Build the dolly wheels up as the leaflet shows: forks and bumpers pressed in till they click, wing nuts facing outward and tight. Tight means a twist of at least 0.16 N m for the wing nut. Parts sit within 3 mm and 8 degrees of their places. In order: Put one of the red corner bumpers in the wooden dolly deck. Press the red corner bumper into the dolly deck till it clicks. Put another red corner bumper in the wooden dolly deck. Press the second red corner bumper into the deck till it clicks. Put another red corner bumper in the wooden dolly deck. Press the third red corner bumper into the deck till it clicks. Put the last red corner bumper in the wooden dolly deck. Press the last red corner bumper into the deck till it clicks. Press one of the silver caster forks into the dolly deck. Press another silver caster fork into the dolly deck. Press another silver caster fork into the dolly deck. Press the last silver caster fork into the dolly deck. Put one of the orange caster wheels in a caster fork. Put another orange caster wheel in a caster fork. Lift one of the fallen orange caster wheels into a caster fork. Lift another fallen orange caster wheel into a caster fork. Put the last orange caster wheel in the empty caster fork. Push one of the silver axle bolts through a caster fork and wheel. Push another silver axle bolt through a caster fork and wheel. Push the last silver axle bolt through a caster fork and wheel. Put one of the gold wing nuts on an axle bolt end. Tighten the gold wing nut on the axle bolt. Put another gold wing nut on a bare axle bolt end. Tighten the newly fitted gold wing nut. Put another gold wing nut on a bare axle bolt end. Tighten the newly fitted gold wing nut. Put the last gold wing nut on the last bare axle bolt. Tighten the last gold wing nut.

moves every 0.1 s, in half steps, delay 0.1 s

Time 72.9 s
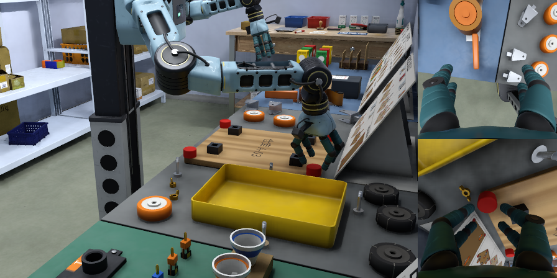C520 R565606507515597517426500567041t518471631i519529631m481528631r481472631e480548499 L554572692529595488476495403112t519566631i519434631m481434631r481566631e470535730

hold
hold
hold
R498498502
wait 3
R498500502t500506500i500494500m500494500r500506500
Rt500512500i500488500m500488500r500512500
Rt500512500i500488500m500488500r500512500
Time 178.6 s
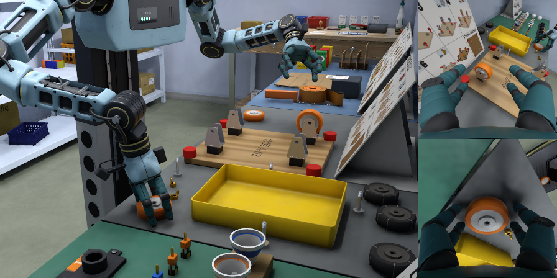C520 R469616465519598509461499592083t518451631i519550631m481549631r481451631e387544482 L569568585504550413402486488073t518545631i519455631m481456631r481544631e503558672

Rt500511500i500489500m500488500r500511500
Rt500504500i500490500m500496500r500504500
Rt500499500i500496500m500501500r500499500
Rt500503500i500496500m500495500r500505500
Rt500509499i500489499m500487499r500514499
Rt500515498i500481497m500479497r500522497
R500494500t500514498i500479497m500478497r500522497
R498484500
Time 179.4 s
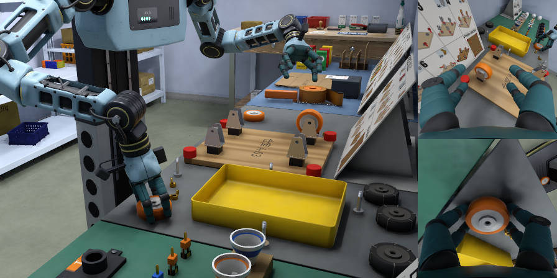C520 R469616465519598509461499592061t519462631i519539631m481540631r481461631e387544482 L569568585504550413402486488073t518545631i519455631m481456631r481544631e503558672

R498466502
R498448502
R500444502
hold
R500478502
